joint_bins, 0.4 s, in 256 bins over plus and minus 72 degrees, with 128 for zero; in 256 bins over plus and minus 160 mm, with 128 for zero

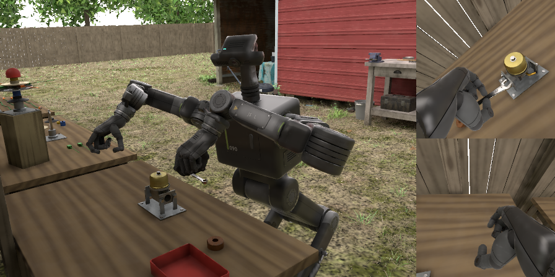R joints 144 71 -116 129 71 -72 106, 482 -264 997, 27 38 -88, 82 -58 0, 24, tips 17 20 106, 16 74 107, 6 43 74, -10 40 66, -21 40 59. L joints 110 41 -74 129 78 -88 73, 412 69 984, -4 -7 -100, -96 29 2, 0, tips 18 -35 106, 19 -56 108, 7 -45 64, -10 -42 57, -22 -41 52. Torso joints 184. Base. Camera 1068 800 1378, -68 -68 -28, -70 71 -4

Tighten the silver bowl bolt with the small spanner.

128 128 128 128 128 128 128 65 128 128 128 128 128 128 128 128 128 128 128 128 128 128 128 153 96 105 121 140 106 213 0 128 128 128 128 128 128 128 128 128 128 128 128 128 128 128 129 128 128 128
